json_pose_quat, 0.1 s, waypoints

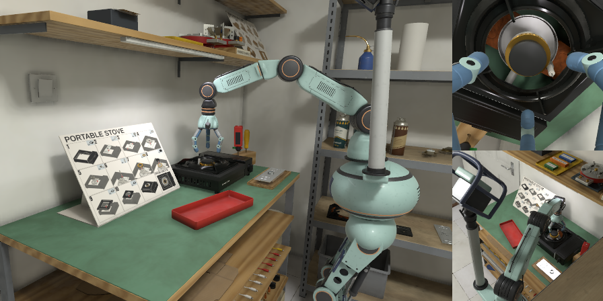R 606 237 155, 0 -2 -100, 100 2 0, 92, tips 0 -54 147, 46 27 146, -46 27 146. Base. Camera -98 1374 443, 46 -86 -22, -88 -48 4
{"arm": {"position": [0.606, 0.237, 0.155], "rotation": [0.006, 0.699, 0.715, -0.005], "gripper": 0.092, "thumb": [0.000, -0.054, 0.147], "index": [0.046, 0.027, 0.146], "middle": [-0.046, 0.027, 0.146]}, "base": [0.000, 0.000, 0.000]}

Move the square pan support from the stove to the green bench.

{"arm": {"position": [0.607, 0.239, 0.155], "rotation": [0.006, 0.700, 0.714, -0.002], "index": [0.047, 0.027, 0.146], "middle": [-0.047, 0.027, 0.146]}, "base": [0.000, 0.000, 0.001]}
